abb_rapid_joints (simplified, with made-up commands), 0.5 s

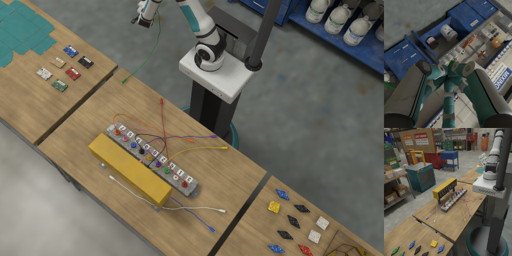R joints 86 31 129 66 -53 -6, -91 -527 364, -69 -56 -46, -50 -8 86, 8, tips 0 -12 145, 9 -4 144, 6 9 144, -6 12 144, -11 -6 144. Torso joints 935. Base. Camera 1022 524 1965, -37 -22 -90, -61 79 6
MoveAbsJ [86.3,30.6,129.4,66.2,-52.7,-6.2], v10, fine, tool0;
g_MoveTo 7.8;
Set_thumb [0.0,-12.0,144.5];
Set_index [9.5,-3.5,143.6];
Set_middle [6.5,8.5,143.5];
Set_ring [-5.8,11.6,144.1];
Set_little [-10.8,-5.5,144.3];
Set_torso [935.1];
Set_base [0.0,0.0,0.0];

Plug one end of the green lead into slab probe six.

MoveAbsJ [72.7,31.9,134.3,60.4,-53.1,-15.6], v300, fine, tool0;
g_MoveTo 0.0;
Set_thumb [0.0,-9.1,142.9];
Set_index [5.2,-1.7,141.1];
Set_middle [3.6,3.9,140.7];
Set_ring [-3.9,4.8,140.4];
Set_little [-5.7,-1.6,141.3];
Set_base [0.1,-0.1,0.0];
